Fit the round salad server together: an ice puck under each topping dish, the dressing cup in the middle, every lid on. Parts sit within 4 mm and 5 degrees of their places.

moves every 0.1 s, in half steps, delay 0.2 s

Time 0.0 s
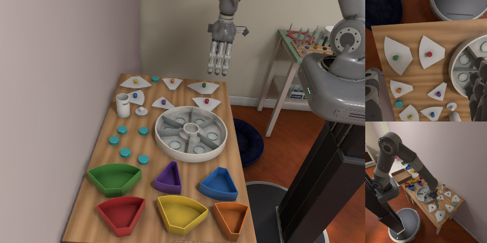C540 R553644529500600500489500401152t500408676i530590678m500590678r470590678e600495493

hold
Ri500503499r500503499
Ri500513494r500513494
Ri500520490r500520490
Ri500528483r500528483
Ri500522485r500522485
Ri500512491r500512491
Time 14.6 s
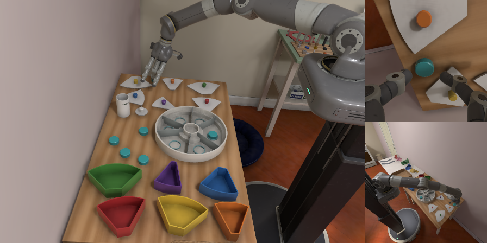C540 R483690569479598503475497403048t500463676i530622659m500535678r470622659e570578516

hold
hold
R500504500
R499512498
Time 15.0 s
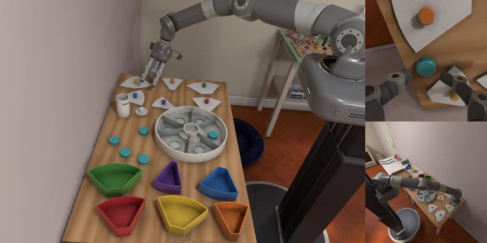C540 R482691570478597504475498403048t500463676i530622659m500535678r470622659e569579516

R499520498
R499522498t500503500i500502498m500497500r500502498
R500518500t500505500m500494500
R500512500t500505500
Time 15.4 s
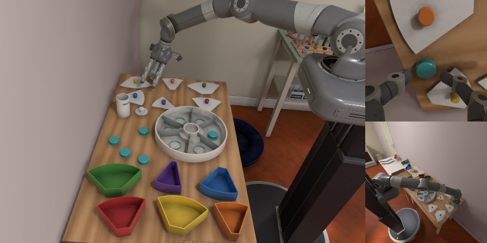C540 R482693570478597504475498403048t500463676i530622659m500535678r470622659e569581515

R500508500t500505500i500503497m500494500r500503497
Rt500505500m500494500
Rt500505500m500498500
Rt500502499i500503498m500496498r500503498
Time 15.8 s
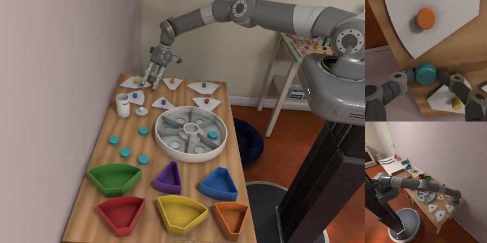C540 R482696569478597504475498403038t500468676i530621660m500529678r470621660e569585514

Ri500500499m500495498r500500499
Ri500499501r500499501
R500498500t500502499i500495504m500496499r500495504
R499490498i500493506r500493506
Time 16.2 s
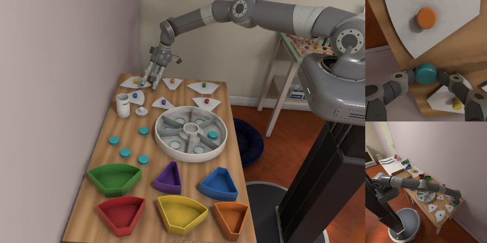C540 R482696570478597504475498403036t500469676i530621660m500528678r470621660e569585514

R501480497i500496503r500496503
R505460484i500498502r500498502
R509444465
R514444447500498500500
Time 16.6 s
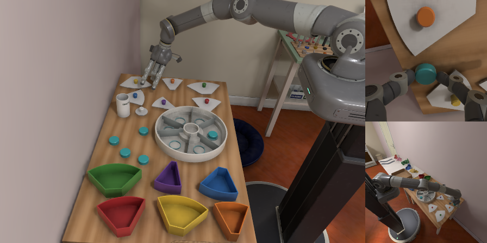C540 R482693569478597504475498403036t500468676i530616665m500528678r470616665e569582515

R522464427500496500500i500501499r500501499
R525478411499494498500
R528488395499494498500
R530496382497494499500i500499500r500499500
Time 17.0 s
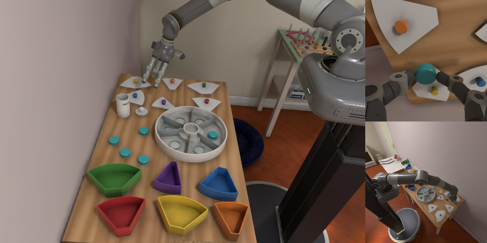C540 R486683555477597504477499403036t500468676i530616664m500528678r470616664e572559517

R533502379497494499500
R531502382499494498500i500497502r500497502
R531500380499492498500
R531500380499492498500
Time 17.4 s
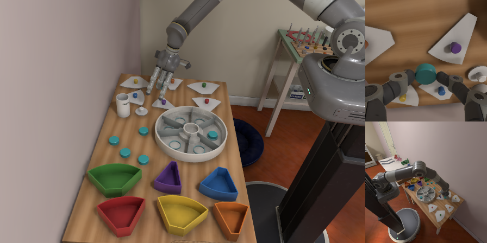C540 R492682533477597503481498402036t500468676i530615664m500528678r470615664e570542510

R531500380497494499500
R531500382497494499500
R531500382500494500500
R531500380500494500500
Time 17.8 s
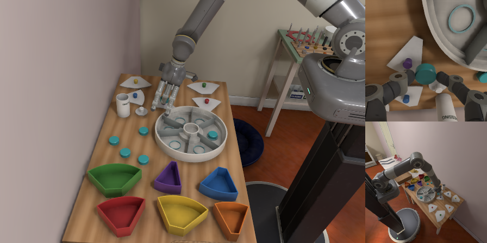C540 R499682503477597501486498401036t500468676i530614666m500528678r470614666e565530497

R531500380499494498500
R531500382499492498500
R530500384499492498500
R530500388499494498500
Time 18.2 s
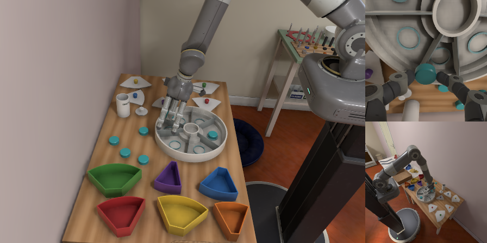C540 R507682476477597500491498400036t500468676i530613666m500528678r470613666e559523476

R525500405500496500500
R519500430500496500500
R510500461
R504500486
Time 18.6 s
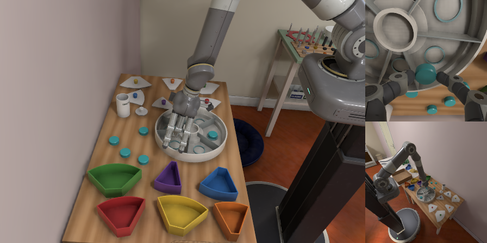C540 R513682453477597499495498400036t500468676i530613666m500528678r470613666e555520455

hold
hold
R502506499
R504514499
